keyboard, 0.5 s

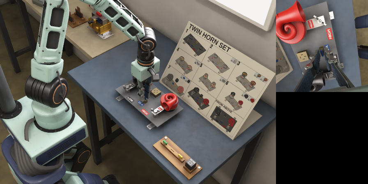R 32 987 937, 0 100 0, -76 0 -65, 15. Base. Camera 1056, 0 72 69, 100 -1 0

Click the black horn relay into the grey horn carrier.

> r19 s3 z35
